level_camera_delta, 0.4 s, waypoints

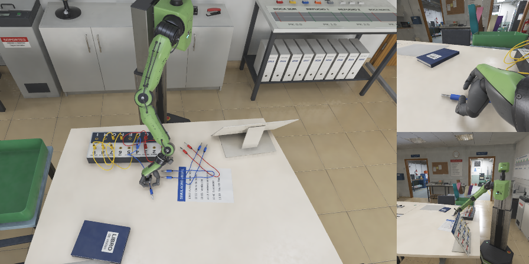R -139 1335 703, 8 82 -57, -98 -5 -21, 8, tips 17 30 105, 18 63 106, 6 43 72, -10 41 65. Base. Camera 1358, 6 77 63, 100 -8 0

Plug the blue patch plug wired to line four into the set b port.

R489472548495498506505t500497501i499504502m500500501r500500501 B500500500
